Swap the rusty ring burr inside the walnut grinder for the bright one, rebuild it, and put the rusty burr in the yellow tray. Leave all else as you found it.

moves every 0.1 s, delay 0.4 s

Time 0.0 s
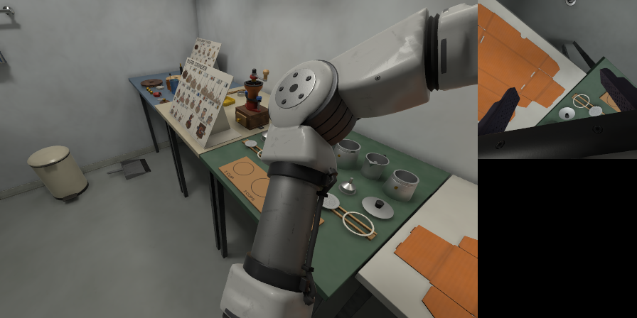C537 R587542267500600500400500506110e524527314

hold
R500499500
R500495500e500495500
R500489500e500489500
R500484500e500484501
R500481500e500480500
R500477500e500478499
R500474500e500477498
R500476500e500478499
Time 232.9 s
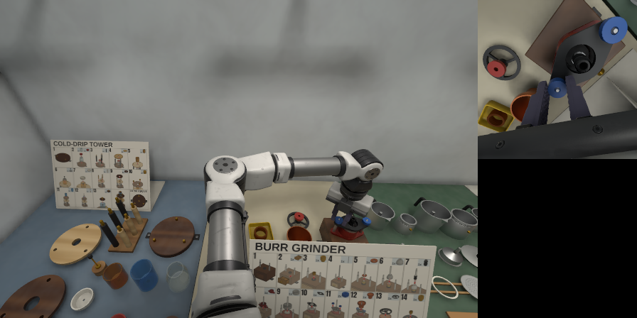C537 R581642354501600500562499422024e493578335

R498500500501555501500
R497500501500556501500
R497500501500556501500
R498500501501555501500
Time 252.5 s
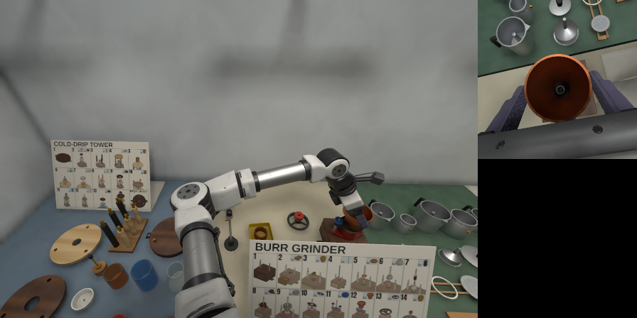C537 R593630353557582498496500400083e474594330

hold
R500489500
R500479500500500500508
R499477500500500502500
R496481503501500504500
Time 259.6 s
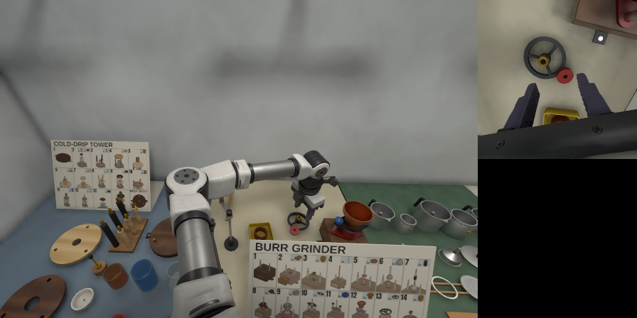C537 R557652368507600507547503412052e470584330

R493515495501481497500
R496517496501482497500
R498518498502484497500
R498516500502487498500
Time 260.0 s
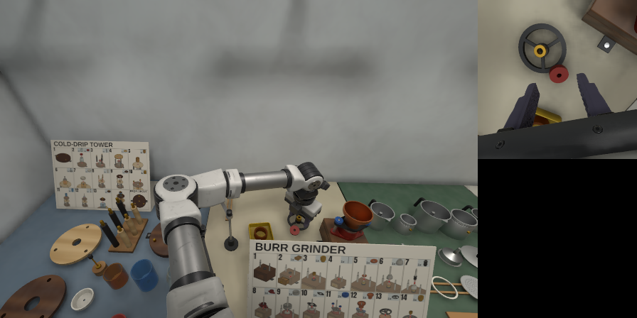C537 R554658365509599512570502429052e465587327

R499509500501493499500
hold
R500500500500500500500
hold
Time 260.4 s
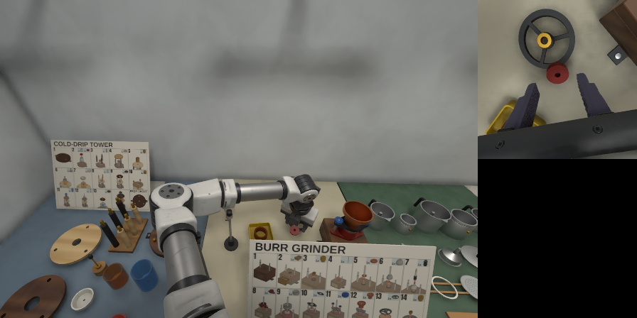C537 R552665364510598516585500448052e463592326

R501501500
R502509501
R503517503
R502518504
R502515503
R501508501
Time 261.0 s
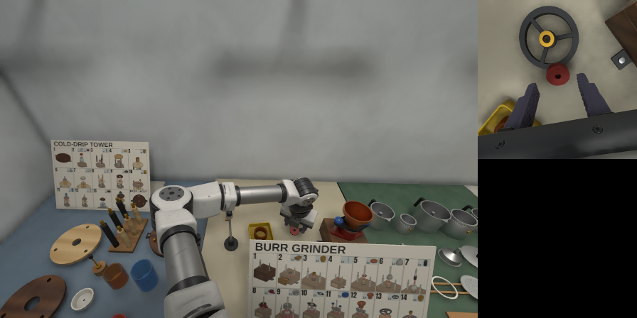C537 R553666364510598517586500450052e464593326

hold
R500500500
R500500500500500500460
R500500500500500500460
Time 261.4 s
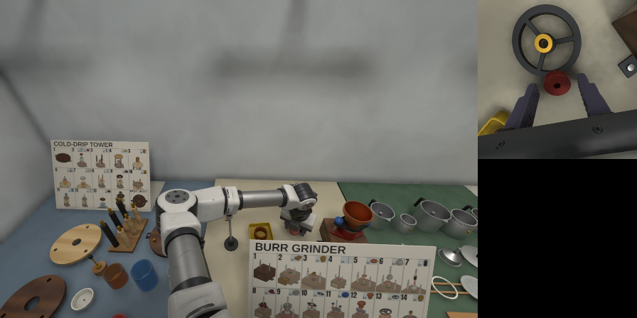C537 R553674366510598517586500450052e465596326

R500500500500500500460
hold
R500500500500500500460
R500500500500500500464
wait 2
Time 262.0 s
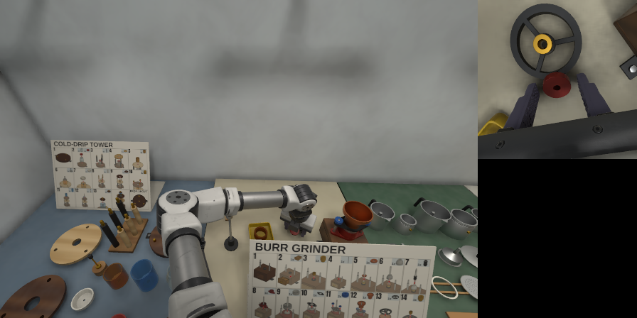C537 R553674366510598517586500450042e465596326

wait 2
R499493498499503501500e499498500
R498486496499507502500e500494501
R498485497498511504500
R499487499497515505500
R500488500497517506500
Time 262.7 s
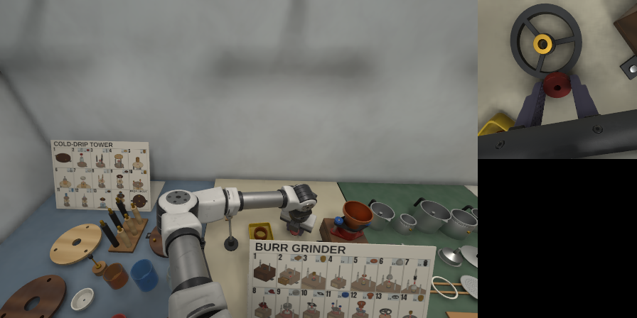C537 R553673365509598516586500449035e465596326

R501489502497517506500
R503493505497517506500
R504496508497517506500
R505499509497517506500
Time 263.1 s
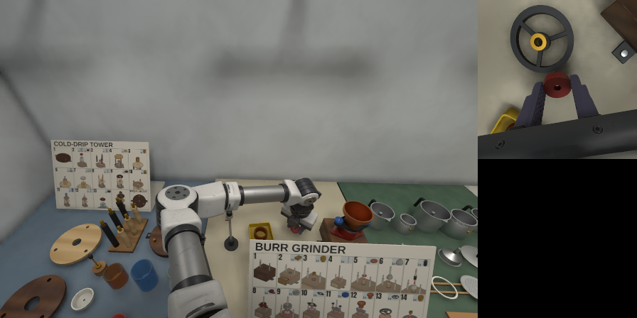C537 R553667364506599512575503434035e467591328

R506500510497517506500
R506499511497517506500
R506499512497517506500
R506499512497517505500
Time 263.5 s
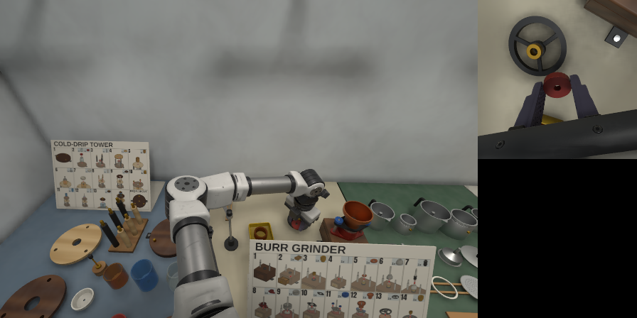C537 R554665367500600506555506417035e474588331

R506500511497517505500
R506500511498517506500
R506500511498517506500
R504501508498515505500
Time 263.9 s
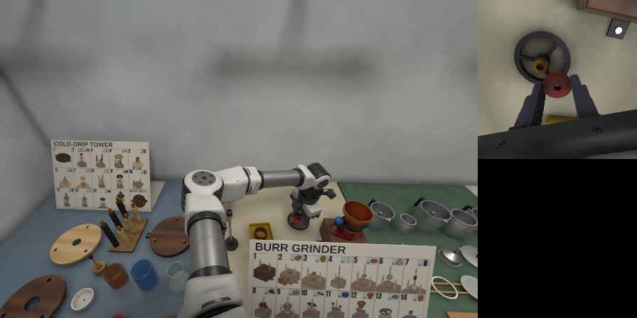C537 R556665372492600502531505405035e483586333

R501503505498512504500
R500502503499507502500
hold
hold
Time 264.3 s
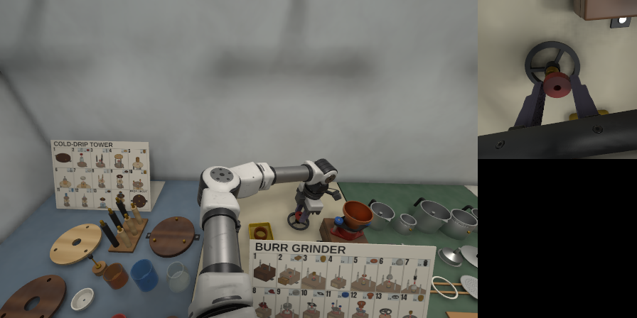C537 R559665376484599501505502400035e492585335

R501504499500500500500
R501508499
R501506499
hold
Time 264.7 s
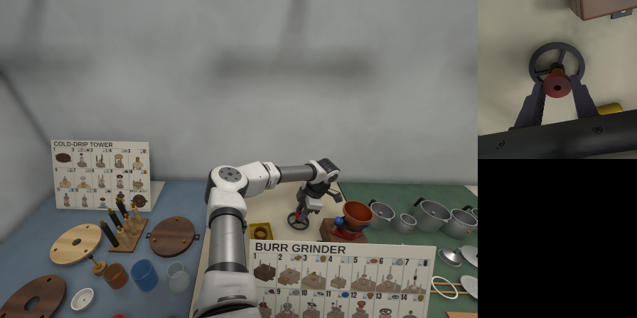C537 R559666377482598501496501400035e493585335

R500500500
hold
R500500500500500500540
R500500500500500500540
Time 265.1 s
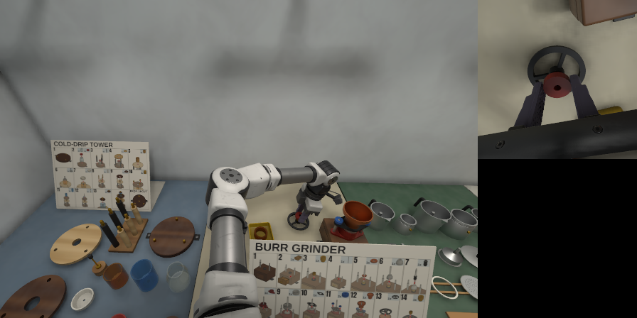C537 R559668377482598501496501400035e494586335

R500500500500500500540
R500500500500500500540
R500500500500500500540
R500500500500500500540
R500500500500500500533
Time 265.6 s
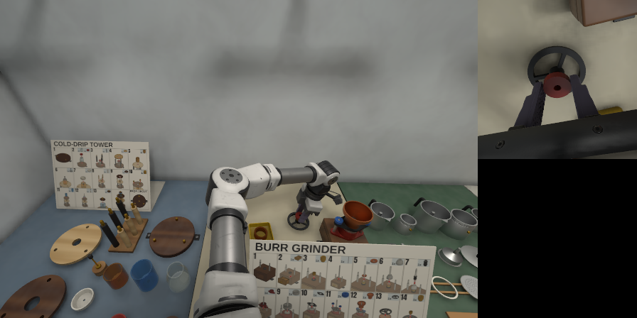C537 R559668377482598502496501400042e494587335

hold
hold
hold
hold
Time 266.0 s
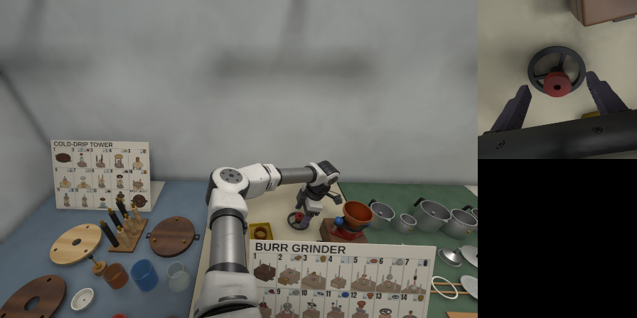C537 R559668377482598502496501400082e494587335

hold
R500506500499500493500
R500512500499500486500
R499516500499500486500
R499517500499500491500
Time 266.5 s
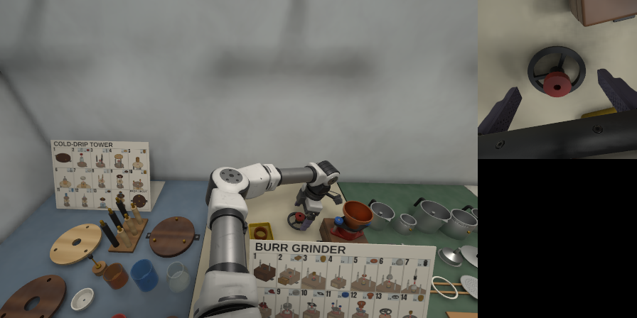C537 R559668377482598502496501400104e494587335

R500511500
R500504500
hold
R500500500500500500460
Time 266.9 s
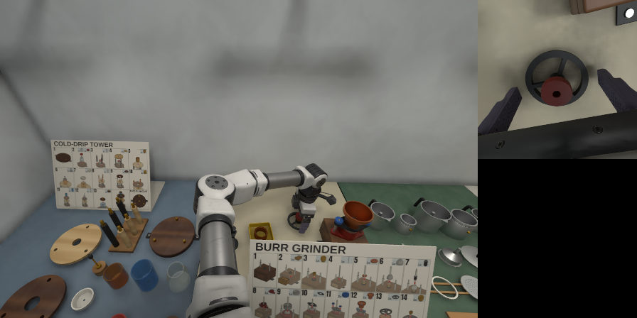C537 R560674377499600500497500400104e485592333

R500500500500500500460
R500500500500500500460
hold
R500500500500500500460
R500500500500500500490
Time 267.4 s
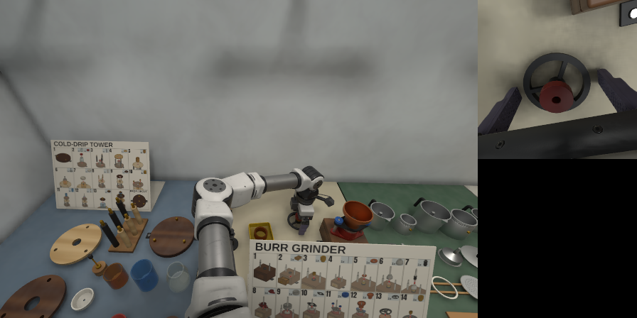C537 R559675377500600500497500400104e485593333

R500500501500500500490
R500500501500500500490
R500500500
hold
hold
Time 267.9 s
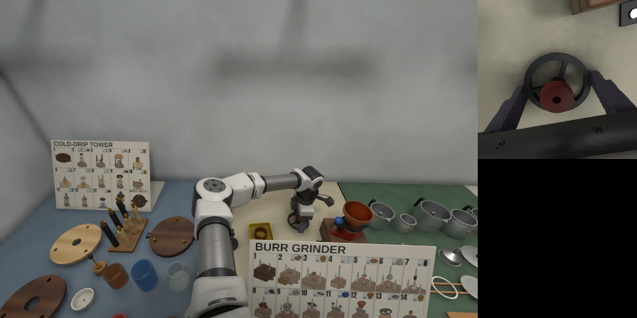C537 R559675377500600500497500400085e485593333

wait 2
R500489500
R500476500
R501461499
R503452497
R504448497
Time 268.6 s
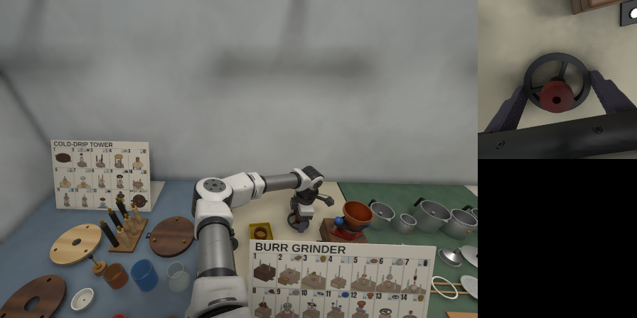C537 R559674377500600500497500400085e484592333

R506448495
R509449493
R513450491e506478500
R517452487
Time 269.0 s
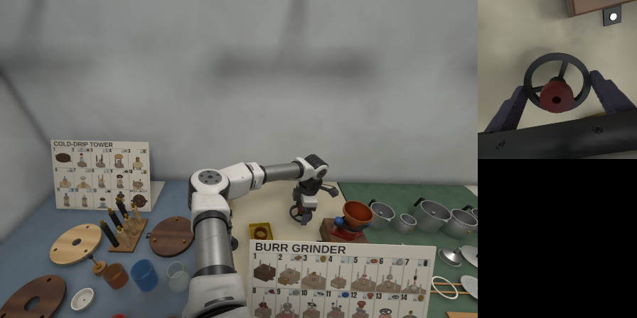C537 R560657377500600500496500400085e483582333

R522456483
R528463479
R533472475
R537485472
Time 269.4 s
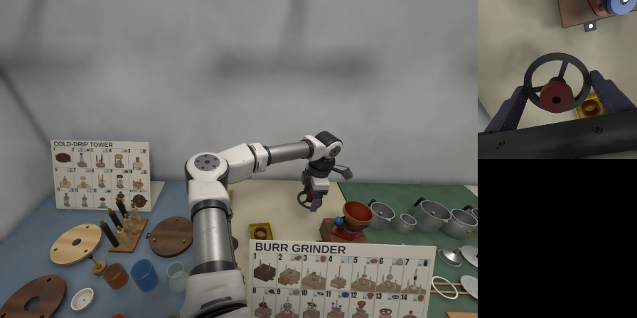C537 R564635373500600500497500400085e485572333

R539496471
R535505475500500499500
R527510480
R516512488
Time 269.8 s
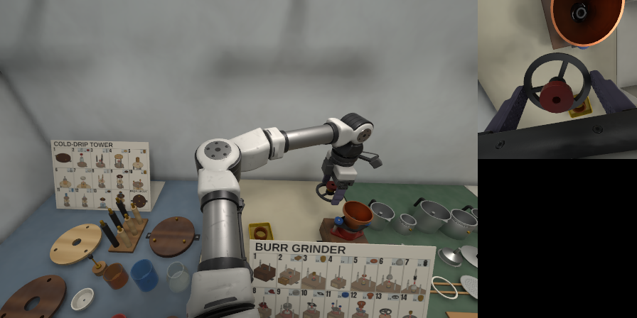C537 R577621364500600500497500400085e495565334

R508510494
R503505498
hold
hold
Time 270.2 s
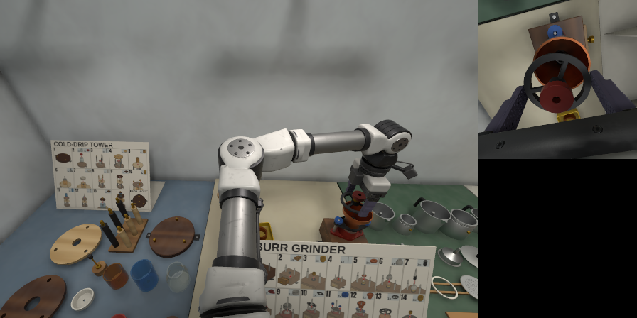C537 R591623354500600500497500400085e504566334

R500503500
R500507500
R499508500
R499507500
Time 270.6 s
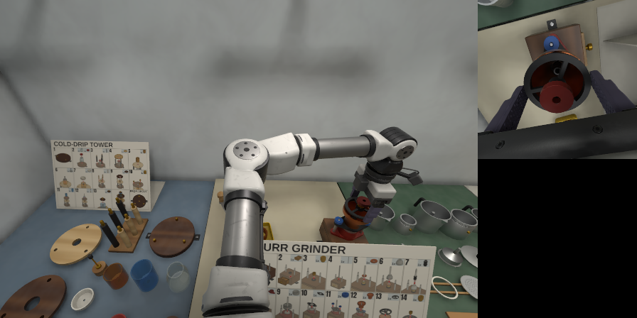C537 R592625353500600500497500400085e504567334

R500504500
hold
hold
R500501500500500500512
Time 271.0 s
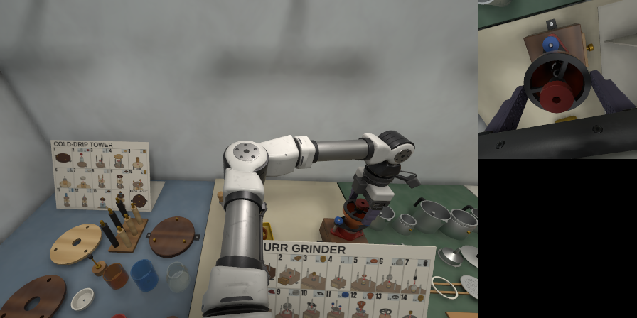C537 R592629353500600500497500400085e504569335

hold
hold
hold
hold
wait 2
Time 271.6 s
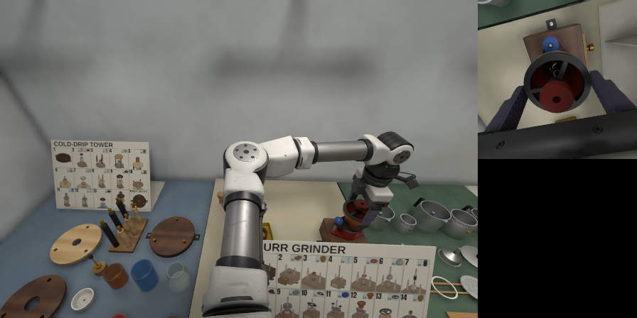C537 R592629353500600500497500400095e504569335

hold
R500488500
R500475500500500500460
R499466500500496500460
R496464500500492500460
R486468500500487500500
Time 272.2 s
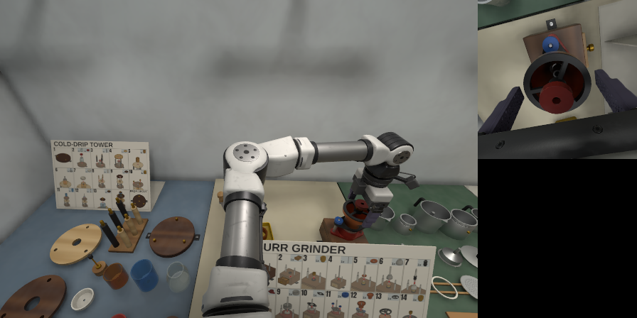C537 R592627353500600500497500400097e504568334

R475474500500483500460
R461481500499482500460
R451487501499482500473
R447494501500481500500
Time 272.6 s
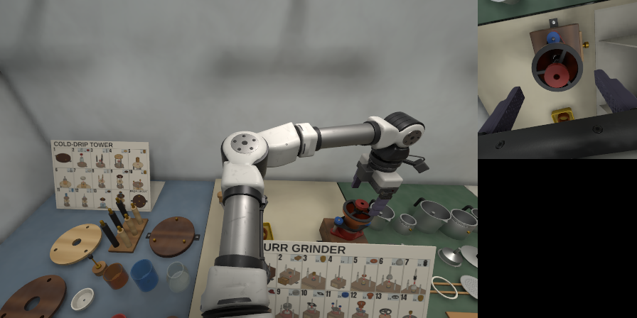C537 R589613353500600500508500400081e502560333

R446497501500481500500e451497488
R445501501499482501500e451501486
R445504501499482501500
R446506501500481500500
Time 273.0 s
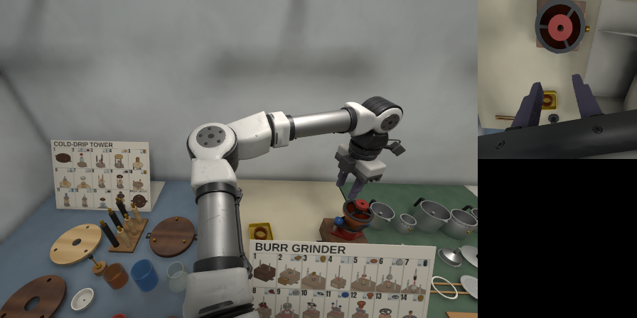C537 R570606353501600500535500406040e483556330

R445507501500481500500
R445508501499481500500
R446510501499482501500
R447511501500482501500
